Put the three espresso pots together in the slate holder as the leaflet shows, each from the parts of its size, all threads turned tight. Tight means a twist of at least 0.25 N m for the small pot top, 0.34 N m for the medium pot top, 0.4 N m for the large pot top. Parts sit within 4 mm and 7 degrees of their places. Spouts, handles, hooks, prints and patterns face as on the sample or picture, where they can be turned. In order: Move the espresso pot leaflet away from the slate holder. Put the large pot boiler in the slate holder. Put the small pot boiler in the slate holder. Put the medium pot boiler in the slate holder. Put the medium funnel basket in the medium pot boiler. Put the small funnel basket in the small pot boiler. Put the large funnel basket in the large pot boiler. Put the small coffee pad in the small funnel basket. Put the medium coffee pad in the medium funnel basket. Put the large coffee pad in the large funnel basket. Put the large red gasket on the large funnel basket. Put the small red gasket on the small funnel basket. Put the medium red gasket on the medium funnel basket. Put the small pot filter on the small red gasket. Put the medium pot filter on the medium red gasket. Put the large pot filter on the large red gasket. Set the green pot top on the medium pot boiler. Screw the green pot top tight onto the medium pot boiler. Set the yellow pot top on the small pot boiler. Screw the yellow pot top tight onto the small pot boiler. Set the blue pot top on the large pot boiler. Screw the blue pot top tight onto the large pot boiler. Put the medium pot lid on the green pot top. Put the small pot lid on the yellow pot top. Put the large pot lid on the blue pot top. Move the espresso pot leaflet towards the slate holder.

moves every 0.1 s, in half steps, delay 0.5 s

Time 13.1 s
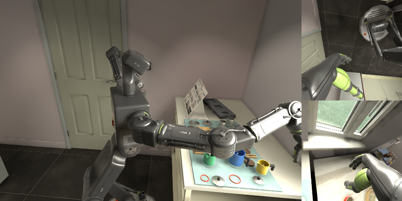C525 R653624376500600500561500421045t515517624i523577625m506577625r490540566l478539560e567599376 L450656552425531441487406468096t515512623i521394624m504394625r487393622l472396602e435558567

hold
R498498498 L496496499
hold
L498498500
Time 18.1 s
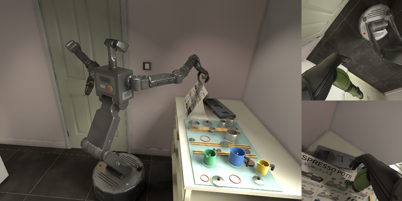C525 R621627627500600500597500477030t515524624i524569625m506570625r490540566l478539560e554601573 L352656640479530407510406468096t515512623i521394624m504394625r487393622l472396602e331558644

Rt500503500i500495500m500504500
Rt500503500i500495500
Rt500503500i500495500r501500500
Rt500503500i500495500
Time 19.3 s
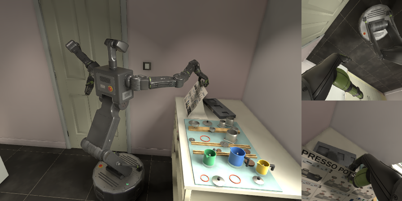C525 R621636626500600500597500477012t515536624i524557625m506568625r490540566l478539560e555606569 L352656640479530407510406468096t515512623i521394624m504394625r487393622l472396602e331558644

R479488501500510500500t502517493i498490496r500500497l501500497
R469482502501512499500i498488495m500494498r500500497
R460476501500510500500l501500497
R452474501500508500500r499500497
R448472502t503514494r499500497l500500498
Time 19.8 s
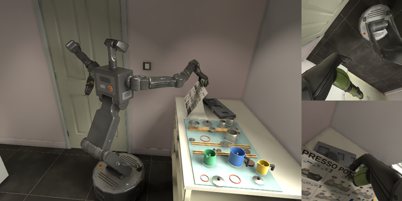C525 R621636626500600500597500477002t515543622i524557625m506564624r491540565l479539559e555606569 L352656640479530407510406468096t515512623i521394624m504394625r487393622l472396602e331558644

R446466501t503515494i497489496m499494498l500500498
R449460501r500501497l500500498e500480494
R455460501499494501500e499484493
R463466501499488501500t503517493i498489496l500501499e499492490
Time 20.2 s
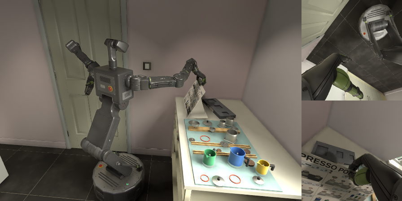C525 R614632627500600500595500469000t515544622i524555625m506561623r491540561l480539555e555605569 L352656640479530407510406468096t515512623i521394624m504394625r487393622l472396602e331558644

R474480502500482500500e501496483
R486490499500476500500i498488495r500501499l500501499
R490496498500472500500
R489498500500470500500
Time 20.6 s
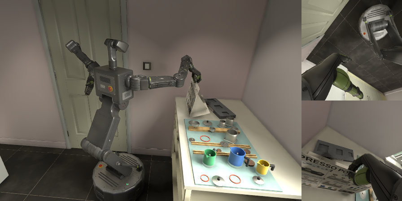C525 R603625628500600501595500468000t515544623i523555625m506559623r490540558l479539553e556602567 L352656640479530407510406468096t515512623i521394624m504394625r487393622l472396602e331558644

R489496500500468500500i496488495m500494498r499502499l500501499
R489496500501468501500
R487496498500470500500
R487496498500470500500
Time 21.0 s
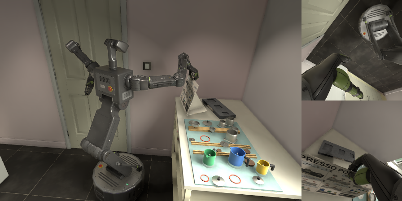C525 R598622628500600500599500484000t515544623i525555625m506560623r490541557l478540552e556602562 L352656640479530407510406468096t515512623i521394624m504394625r487393622l472396602e331558644

R489496500501468499500t504518492
R489496502501468499500
R490496504500470500500
R488496505501470501500
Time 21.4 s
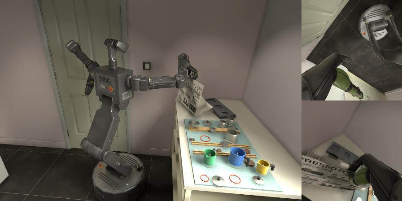C525 R596622629500600500600500507000t514544623i523554625m506560624r490543556l478541551e556604557 L352656640479530407510406468096t515512623i521394624m504394625r487393622l472396602e331558644

R487496509501470501500
R488496514501470499500
R491496517501468499500
R491496519500468500500
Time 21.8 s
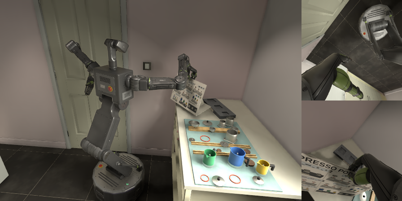C525 R593622629500600500595500531000t514544623i523555625m506560624r490543556l478541551e556605552 L352656640479530407510406468096t515512623i521394624m504394625r487393622l472396602e331558644

R491496522500470500500e500496506
R489496526500470500500e501494513
R490496531501470499500e501496516
R490498534501470499500e501502521
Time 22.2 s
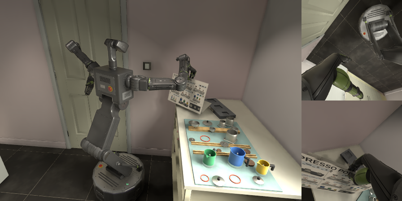C525 R591622632500600500585500552000t514544623i523555625m506560624r490543556l478541551e556606551 L352656640479530407510406468096t515512623i521394624m504394625r487393622l472396602e331558644

R490498534500470500500e500502527
R491494535500468500500
R491494535503470500500
R492498532503472500500
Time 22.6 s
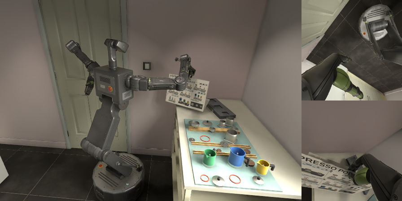C525 R589622638500600500570500571000t514544623i523555625m506559624r490543556l478541551e556605553 L352656640479530407510406468096t515512623i521394624m504394625r487393622l472396602e331558644

R493498528500476500500
R495496524500480500500
R494494517501486499500
R495496510501490499500t505517492m500493497
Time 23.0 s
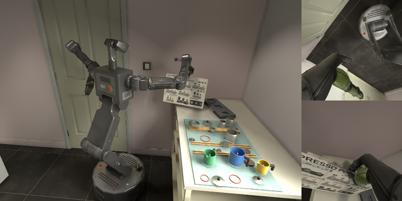C525 R588622646500600500551500586000t514544623i523555625m506560624r490543556l478541551e556605560 L352656640479530407510406468096t515512623i521394624m504394625r487393622l472396602e331558644

R497496503
hold
R499496499500500500500
hold
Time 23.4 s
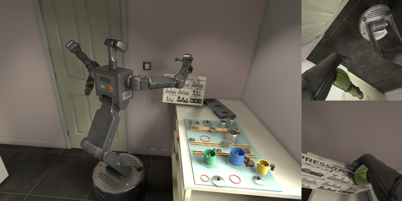C525 R587622652500600500536500593000t514544623i523555625m506560624r490543556l478541551e556605565 L352656641479530407510406468096t515512623i521394624m504394625r487393622l472396602e331558644

R499500499
R499512499
R500524500
R498526507
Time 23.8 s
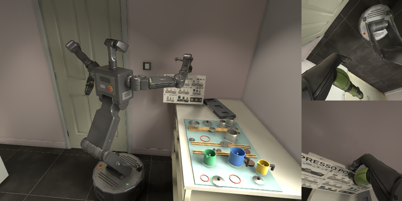C525 R586622653500600501533499594000t515544623i523555625m506559624r490543556l478541551e556605566 L352656640479530407510406468096t515512623i521394624m504394625r487393622l472396602e331558644

R499522517500500500500
R502518528
R503512538
R501510543
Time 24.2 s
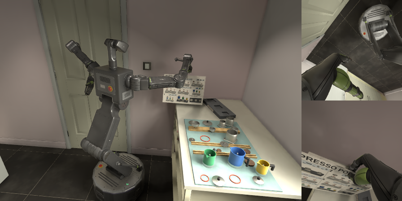C525 R586624654500600500533500595000t515544623i523555625m506559624r490543556l478541551e556607566 L352656640479530407510406468096t515512623i521394624m504394625r487393622l472396602e331558644

R501512543
R501514537
R502512531
R503512527
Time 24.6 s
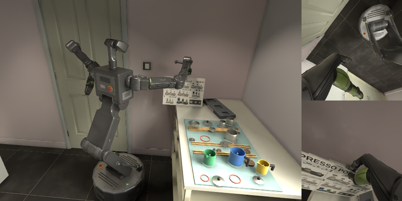C525 R587629659500600500533500595000t515544623i523555625m506559624r490543556l478541551e555608571 L352656640479530407510406468096t515512623i521394624m504394625r487393622l472396602e331558644

R502512526
R500512524
R501510521t504512495i498490496m499494497
R501504510t501504499i499497499m500498499
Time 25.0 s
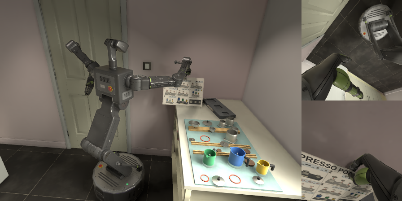C525 R588632668500600500532500595000t515544623i523555625m507560624r490543556l478541551e553608580 L352656641479530407510406468096t515512623i521394624m504394625r487393622l472396602e331558644

Rt500499500i500501500m500501500
Rt500497500i500503500m500503500
R500498497t500495500i500504500m500504500
Rt500478501i500518499m500517500r500498504l500499504
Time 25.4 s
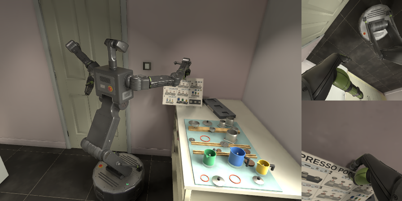C525 R588635674500600500532500595000t515545622i523555626m507560624r490543556l478541551e550608587 L352656641479530407510406468096t515512623i521394624m504394625r487393622l472396602e331558644

Rt500475501i500519499m500518500r500499504l500499503
Rt500481501i500514499m500510500r500498507l501498505
Ri500505500m500500501r500500504l501500503
Rr500501503l500500503
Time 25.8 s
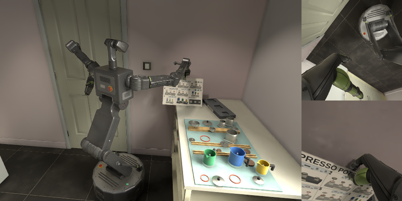C525 R588636675500600500533500595004t515542623i523558626m506563625r490543556l478541551e550608587 L352656640479530407510406468096t515512623i521394624m504394625r487393622l472396602e331558644

Rm500498500r500500502l500500503
Rr500500502l500500502
hold
Rr500499501l501500501
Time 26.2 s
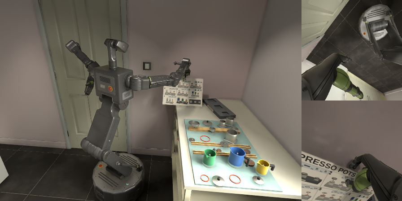C525 R588636675500600500533500595045t514518624i523577625m507579625r490541562l478540555e550608587 L352656641479530407510406468096t515512623i521394624m504394625r487393622l472396602e331558644

hold
R500496497r500499501
R501488501l500499501
R501478507
R502472509
R501468507
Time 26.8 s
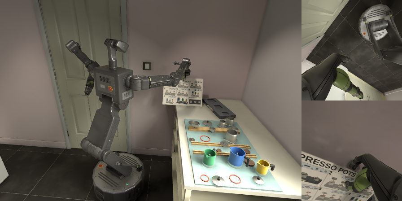C525 R588636675500600500533500595045t514517624i523577625m506576625r490541565l478540559e550608587 L352656641479530407510406468096t515512623i521394624m504394625r487393622l472396602e331558644

R499462499
R498458491
R498460486e500478494
R496468487e502480496
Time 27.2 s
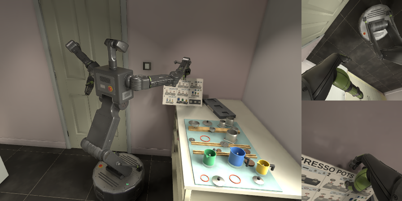C525 R589632677500600500533500595045t514517624i523577625m506576625r490540566l478539560e549606590 L352656640479530407510406468096t515512623i521394624m504394625r487393622l472396602e331558644

R498482491e500490497
R499494496
hold
hold
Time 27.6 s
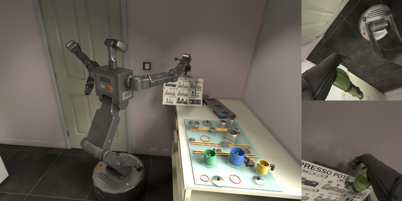C525 R588624676500600500533500595045t514517624i523577625m506576625r490540566l478539560e548601591 L352656641479530407510406468096t515512623i521394624m504394625r487393622l472396602e331558644

R505500482500502500500t501494500i500506500m500507500
R513502461500504500500t501482500i500517500m500518500
R522506436500508500500t500480500i500519500m500520500
R529508419500512500500
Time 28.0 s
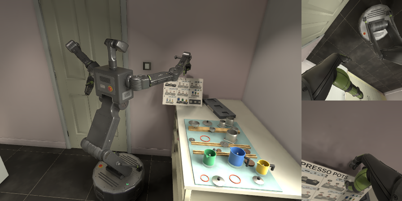C525 R588622675500600500533500595045t514517624i523577625m506576625r490540566l478539560e548600590 L352656641479530407510406468096t515512623i521394624m504394625r487393622l472396602e331558644

R533510409501514501500
R535512405501514501500
R534520404500514500500e514514411
R532526408499512501500
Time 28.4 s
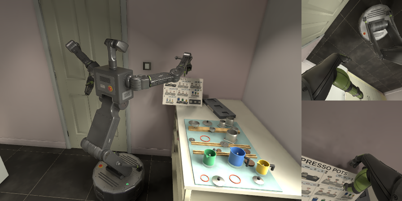C525 R591623668501600500536500593075t515502625i523593626m507592625r490540566l478539560e552602582 L352656641479530407510406468096t515512623i521394624m504394625r487393622l472396602e331558644

R532530411499512501500
R532534411500512500500
R532534411500514500500
R532534411500514500500
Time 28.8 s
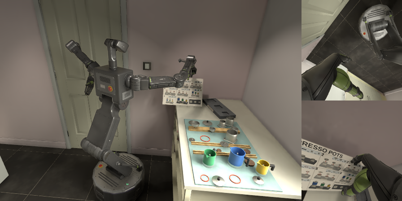C525 R598627648501600501546499589087t515496624i523597625m507598625r490540566l478539560e556606563 L352656640479530407510406468096t515512623i521394624m504394625r487393622l472396602e331558644

R532534411500512500500
R531534412500512500500
R531534412500514500500
R531534412500512500500
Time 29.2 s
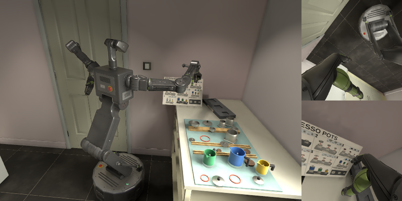C525 R606634628500600500554500584087t515496624i523597625m507598625r490540566l478539560e556610546 L352656640479530407510406468096t515512623i521394624m504394625r487393622l472396602e331558644

R532534411500512500500
R532536411500514500500
R532536414500514500500
R532534414500512500500
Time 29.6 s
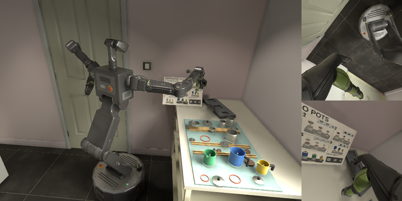C525 R613643608500600500562500578087t515496624i523597625m507598625r490540566l478539560e553611532 L352656640479530407510406468096t515512623i521394624m504394625r487393622l472396602e331558644

R532534414500512500500
R531536412500514500500
R531536412500514500500
R532534414497512500500
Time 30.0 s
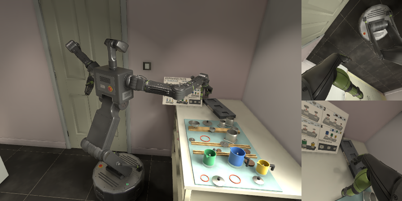C525 R620651589500600501570499572087t515496624i523597625m507598625r490540566l478539560e548610521 L352656640479530407510406468096t515512623i521394624m504394625r487393622l472396602e331558644

R530532418497512500500
R527530426500512500500
R521522446500510500500
R513514464
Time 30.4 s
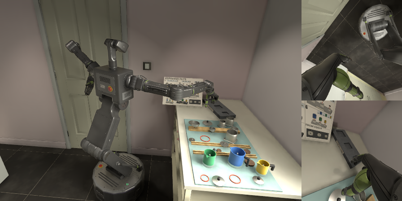C525 R627659569500600501577499564087t515496624i523597625m507598625r490540566l478539560e545608515 L352656640479530407510406468096t515512623i521394624m504394625r487393622l472396602e331558644

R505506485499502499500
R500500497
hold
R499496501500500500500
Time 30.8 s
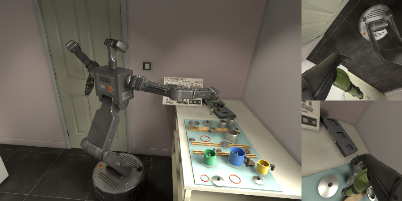C525 R633666553500600500582500558087t515496624i523597625m507598625r490540566l478539560e544608514 L352656640479530407510406468096t515512623i521394624m504394625r487393622l472396602e331558644

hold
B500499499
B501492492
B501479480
